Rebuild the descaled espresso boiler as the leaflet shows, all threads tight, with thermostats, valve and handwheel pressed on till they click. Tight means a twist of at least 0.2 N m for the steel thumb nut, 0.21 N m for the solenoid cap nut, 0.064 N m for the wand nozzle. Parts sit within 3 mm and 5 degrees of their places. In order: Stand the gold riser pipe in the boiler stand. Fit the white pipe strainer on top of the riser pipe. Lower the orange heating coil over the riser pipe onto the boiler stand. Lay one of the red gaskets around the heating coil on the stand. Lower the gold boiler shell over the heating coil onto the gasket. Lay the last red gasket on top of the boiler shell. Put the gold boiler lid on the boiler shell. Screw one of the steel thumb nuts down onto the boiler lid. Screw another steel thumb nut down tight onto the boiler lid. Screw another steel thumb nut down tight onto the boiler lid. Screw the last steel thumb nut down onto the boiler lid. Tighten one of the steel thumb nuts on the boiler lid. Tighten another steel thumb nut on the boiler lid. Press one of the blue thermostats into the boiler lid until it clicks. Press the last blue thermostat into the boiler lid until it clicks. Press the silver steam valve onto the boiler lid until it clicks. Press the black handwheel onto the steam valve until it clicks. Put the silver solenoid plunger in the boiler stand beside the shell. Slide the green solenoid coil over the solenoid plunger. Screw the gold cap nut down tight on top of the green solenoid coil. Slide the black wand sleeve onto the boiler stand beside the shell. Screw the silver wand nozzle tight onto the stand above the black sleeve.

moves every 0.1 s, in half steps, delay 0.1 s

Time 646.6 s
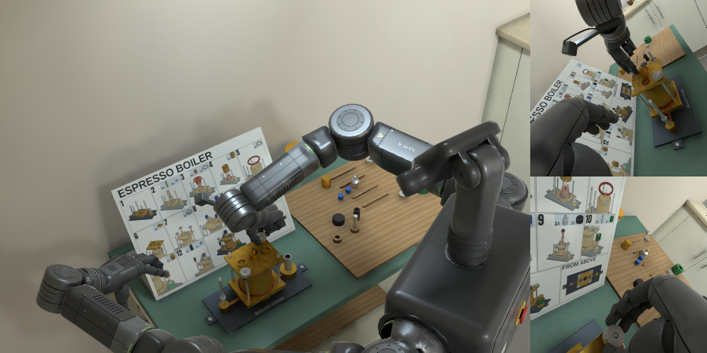C541 R483781515502600504546496589019t513530624i525562626m506565626r490543555l478542551e538712524 L423767464519596521439528426096t515512623i521394624m504394625r487393622l472396602e460733397

R504498500498404499500t500498500i500503500m500502500
R507496499500390500500t500497500i500503500m500503500
R507498499500386500500m500502500e573472558
R504498500500386500500t501499500i500503500m500501500r500498504l500499503
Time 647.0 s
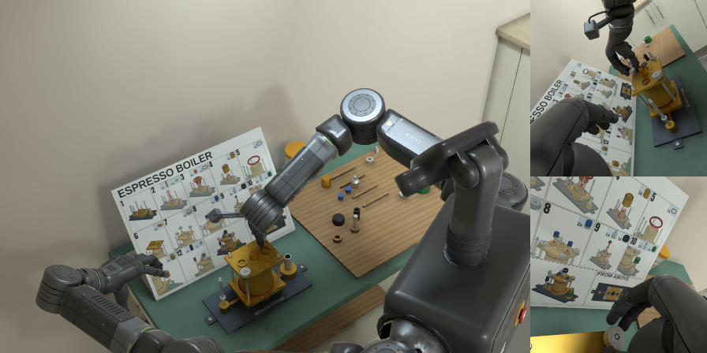C541 R483781515500600504489496599024t513527624i524565626m506567626r490543555l478542551e546707532 L422767464519596521439528426096t515512623i521394624m504394625r487393622l472396602e460733397

R504498500498386499500e588484555
R504498500497388501500r500499503
R503498502497388501500t501500500i499500500r500499505l501498503e588492539
R503498502499400502500l501499503
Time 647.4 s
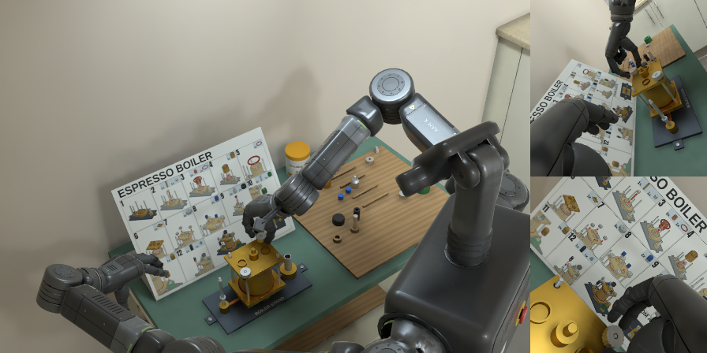C541 R484781515498600502420497560027t514526624i524568626m506568626r490541559l478541554e564703543 L422767464519596521439528426096t515512623i521394624m504394625r487393622l472396602e460733397

R502496501499414502500r500499505e540478511
R502498501498426499500r500499503l500500502e515462497 Le502498501
R499496502499438502500r500500502
R499500502499450502500l500500502
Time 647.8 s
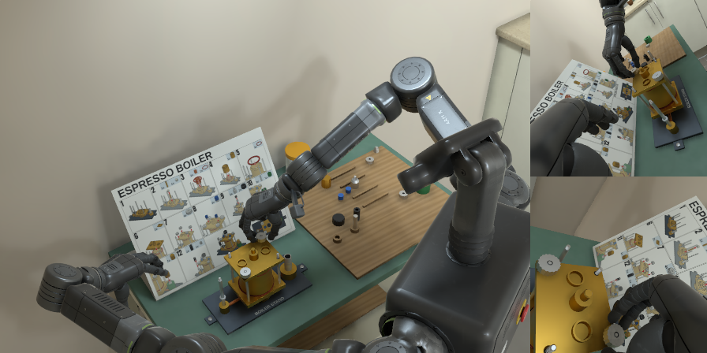C541 R484781515498600500400498500027t515526624i523568626m506568626r490540565l478540557e573698546 L423767464518596522439528426096t515512623i521394624m504394625r487393622l472396602e460732397

R496492502499454502500r500500501e506514506
R499496502500456500500e513550517
R503500499500456500500l501500501e516578521
R503498499500446500500e513592517
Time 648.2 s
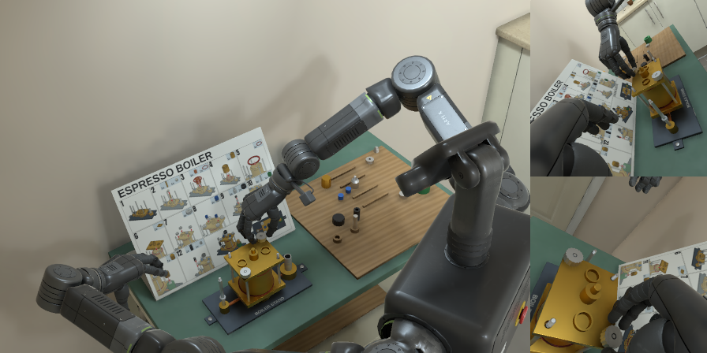C541 R483781515497600499406497467027t515526624i523568626m506568626r490540566l478540559e575700547 L422767464519596521439528426096t515512623i521394624m504394625r487393622l472396602e460733397

R503500499500432500500l500499501e496602507
R502496501499424502500e480596495
R502498501499410502500e454580480
R500498500501398503500
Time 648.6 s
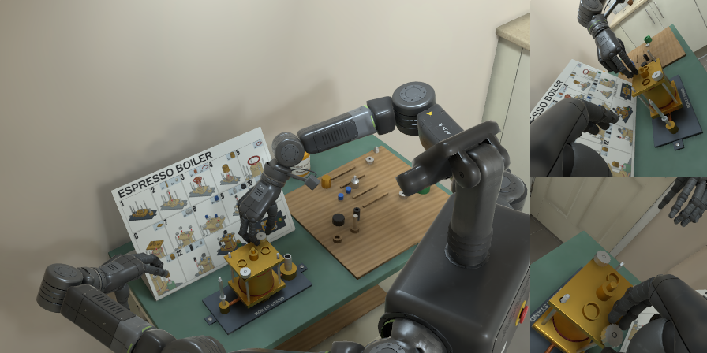C541 R484781515498600497429497429027t515526624i523568626m506568626r490540566l478539560e575719549 L423767464519596521439528426096t515512623i521394624m504394625r487393622l472396602e460733397

R499498497502388501500
R498498496500386500500
R500496496500422500500
R502496497502466501500
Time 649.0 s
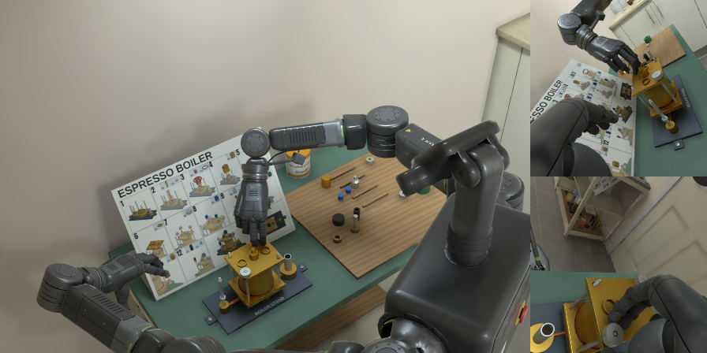C541 R483781516500600496497496400027t515526624i523568626m506568626r490540566l478539560e557727539 L423767464519596521439528426096t515512623i521394624m504394625r487393622l472396602e460733397

R503496502503492499500
hold
hold
hold
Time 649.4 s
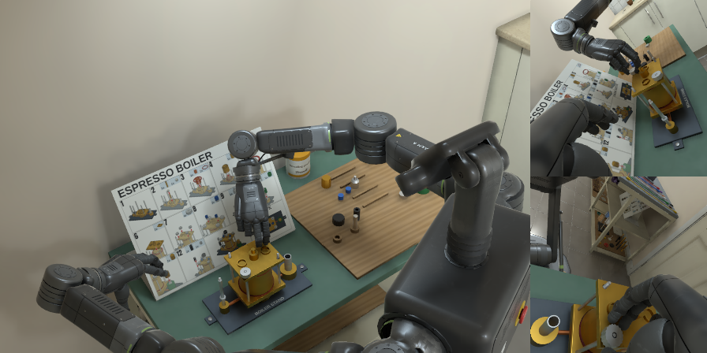C541 R484781515501600496512496401027t515526624i523568626m506568626r490540566l478539560e552727536 L423767464519596521439528426096t515512623i521394624m504394625r487393622l472396602e460733397

R501498498
Rt500501500i500497500m500498500
Rt500505500i500493500m500494500
R503498499502502501500
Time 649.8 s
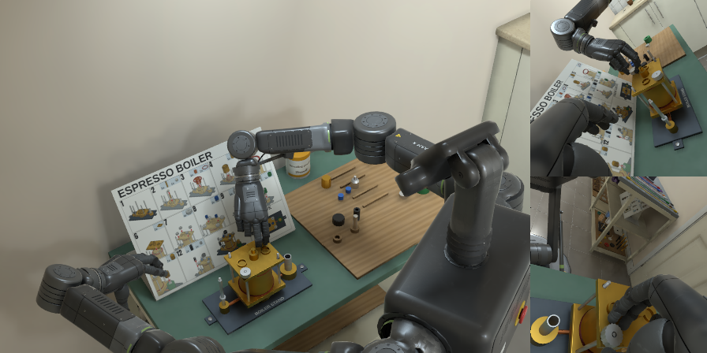C541 R483781515501600496512496401026t515527624i523567626m506568626r490540566l478539560e552727536 L422767464519596521439528426096t515512623i521394624m504394625r487393622l472396602e460733397

Rt500504500i500498499m500494499
R502498501500504500500t500499500m500494500e500494500
R502498501500508500500t500502499i500495499m500499499
R503498502500518500500t501509497i499492498m500497498r500501498l501501498
